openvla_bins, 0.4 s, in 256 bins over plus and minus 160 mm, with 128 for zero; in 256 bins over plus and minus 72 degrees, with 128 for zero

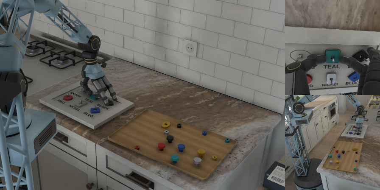R -240 5 2040, 5 91 41, 78 23 -58, 36, tips 0 -30 158, 30 110 168, 0 28 161, -30 109 168. Camera 1913, 2 -88 -47

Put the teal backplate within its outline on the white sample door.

128 128 129 128 128 128 55 128 127 128 128 128 128 128 130 129 128 128 128
